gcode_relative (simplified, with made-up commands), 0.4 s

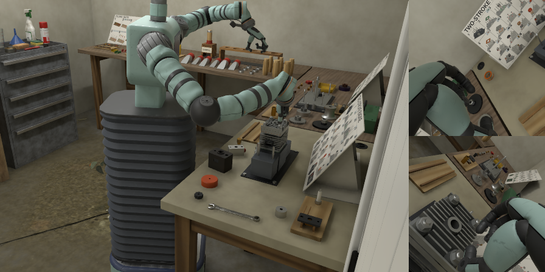R 494 -193 200, 4 8 -100, 36 93 9, 12, tips 14 22 90, 14 56 92, 5 36 62. L 418 219 365, 0 -1 -100, -91 42 0, 25, tips 14 -14 91, 13 -65 92, 5 -37 62. Base. Camera 257 -1465 694, -3 91 -41, 100 5 3

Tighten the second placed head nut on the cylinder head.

T1 G91 G1 X-5.5 Y-12.0 Z-6.5 A0.2 B0.3 C19.3 S11.6
T2 G91 G1 X0.0 Y0.0 Z0.0 A0.0 B0.0 C0.0 S25.3
